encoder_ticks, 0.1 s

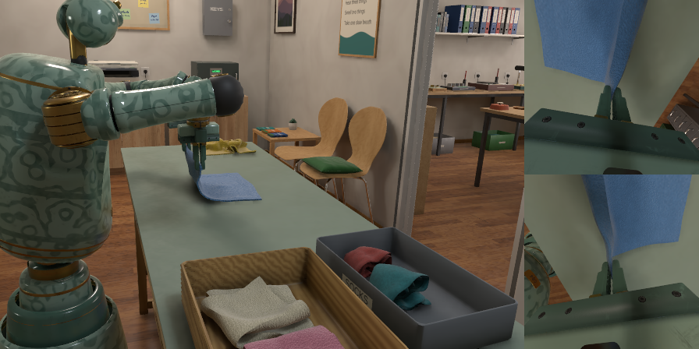R joints 111 9 -95 106 127 -100 37, 409 30 116, 3 2 -100, 100 -1 3, 5. L joints 85 66 -67 128 130 -123 14, 415 282 113, 5 0 -100, -100 0 -5, 6. Torso joints 245. Base. Camera 148 -1268 469, 32 91 -28, 95 -32 2
3313,2151,965,3252,3490,912,2474,5,3017,2798,1287,3510,3524,650,2202,6,245,0,0,2048

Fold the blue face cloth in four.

3302,2147,969,3197,3506,897,2424,7,3029,2770,1276,3454,3541,627,2189,7,245,0,0,2048
